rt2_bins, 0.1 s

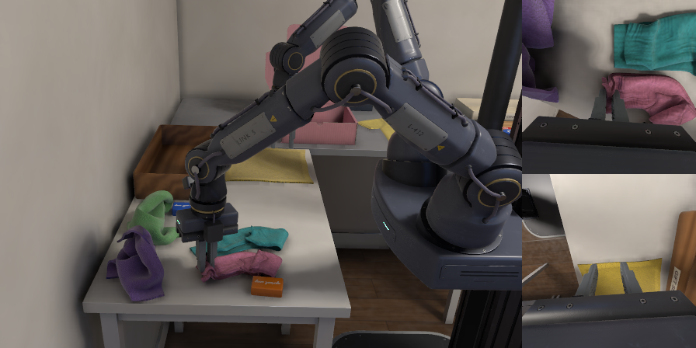R 399 -212 910, 0 0 -100, 100 -1 0, 36. L 567 173 797, 4 2 -100, -91 -41 -4, 8. Base. Camera 489 971 1371, -3 -91 -42, -100 2 3

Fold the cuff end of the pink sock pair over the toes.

0 128 128 128 128 128 128 171 125 127 132 130 123 125 236 128 128 128
